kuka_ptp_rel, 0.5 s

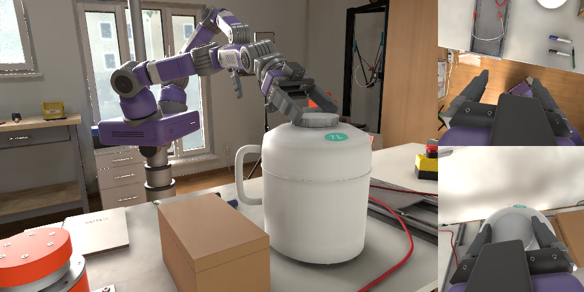R joints -7 82 -97 57 -92 -29 164, 699 -524 1063, 61 -58 -54, -69 -72 0, 86. L joints -16 40 23 96 -40 44 14, 478 -94 1081, 24 -24 -94, -70 -71 0, 94. Torso joints 277. Camera 711 -1111 1134, -33 92 -22, 94 33 -5

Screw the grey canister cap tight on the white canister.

R: PTP_REL {A1 -0.66, A2 -0.77, A3 1.17, A4 1.50, A5 1.53, A6 0.47, A7 -3.41}
R: GRIP(94.0)
L: PTP_REL {A1 -0.01, A2 -0.04, A3 0.00, A4 0.06, A5 -0.01, A6 -0.03, A7 0.02}
